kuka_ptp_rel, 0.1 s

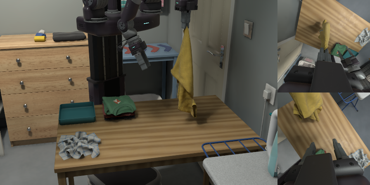R joints -17 37 32 134 -4 -52 -17, 333 -94 305, 44 19 -88, 58 -81 12, 60. L joints -19 17 24 86 0 52 5, 451 51 500, 0 0 -100, -25 -97 0, 3. Torso joints 991. Base. Camera 1474 -1099 792, -71 59 -38, 65 76 -1

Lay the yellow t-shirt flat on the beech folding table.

R: PTP_REL {A1 -3.44, A2 0.60, A3 1.32, A4 -1.02, A5 1.93, A6 -4.01, A7 3.21}
L: PTP_REL {A1 0.03, A2 -0.06, A3 0.02, A4 0.06, A5 0.01, A6 -0.03, A7 -0.04}
L: GRIP(5.7)
